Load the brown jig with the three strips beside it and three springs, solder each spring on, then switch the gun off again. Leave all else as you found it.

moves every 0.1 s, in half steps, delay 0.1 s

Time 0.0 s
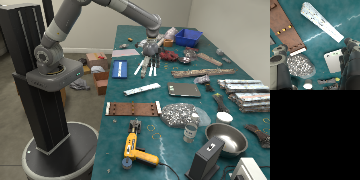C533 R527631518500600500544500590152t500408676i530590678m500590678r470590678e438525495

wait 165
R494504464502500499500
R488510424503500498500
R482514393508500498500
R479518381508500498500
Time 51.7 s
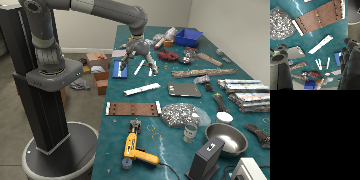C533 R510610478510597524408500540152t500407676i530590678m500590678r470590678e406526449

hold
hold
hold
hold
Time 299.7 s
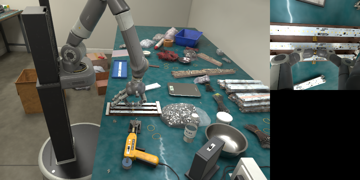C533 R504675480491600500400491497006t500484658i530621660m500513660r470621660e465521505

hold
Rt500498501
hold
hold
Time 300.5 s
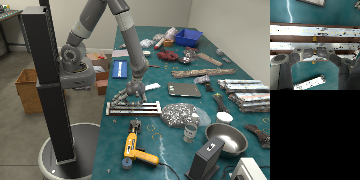C533 R504675480491600500400491497006t500484658i530621660m500513660r470621660e465521505

R500476500t500490502i500502499m500508500r500502498
R500450500t500491500i500503498r500503498
R499428503t500494499r500503498
R498420508500494500500t500499499i500501499
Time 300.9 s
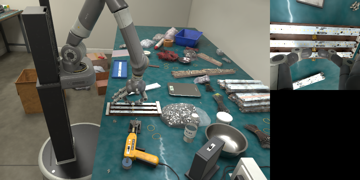C533 R504667480492600500400492497020t500477659i530624658m500520660r470624658e457517507

R494428531500476500500
R488446557501458502500
R484472578499444503500r500501499
R481492586499436503500
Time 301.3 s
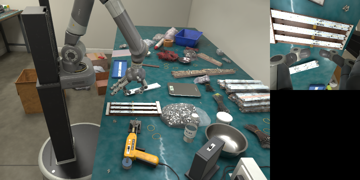C533 R502654486492600498402492480021t500477658i530624657m500521660r470624658e445512509

R483500589500434500500
R482500590500434500500
R481500589501434502500r500502498
R481500589501434502500
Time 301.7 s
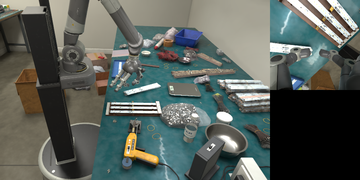C533 R498653508494600493429491430021t500477658i530624657m500521660r470623658e437510514

R482500588503434501500
R481500589503434501500
R481500589501436502500
R482500588500436500500
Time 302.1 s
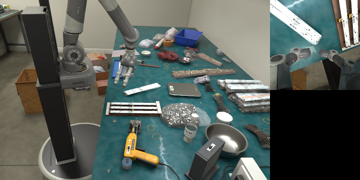C533 R494653528498600491472491404021t500477658i530624657m500521660r470623659e434509517

R482500588502434499500
R481500589503434501500
R482500588503436501500
R482500588501436502500
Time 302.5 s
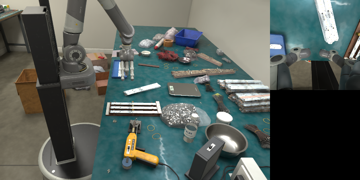C533 R490653547502600491522490403021t500477658i530624657m500521660r470623659e433509521

R480500587501434502500
R481500589503434501500
R482500588503434501500
R482500588501436502500e522508520
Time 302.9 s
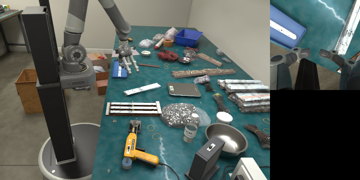C533 R486653567506600493567491426021t500477658i530624657m500521660r470623659e436511526

R481500586500436500500e525510520
R481500586502434499500
R482500588503434501500
R482500588503436501500
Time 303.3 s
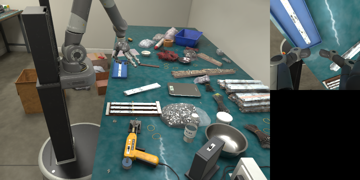C533 R482653586509600496594490468021t500477658i530624657m500521660r470623659e441513531

R482500588503436501500
R481500586501436502500
R481500586500434500500
R484500587502434499500
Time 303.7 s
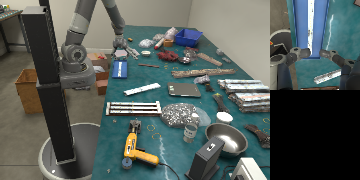C533 R478653606509600501598492518021t500477658i530624657m500521660r470623659e448517539

R484500587503434501500
R482500588501434502500
R482500588500436500500
R482500588502436499500
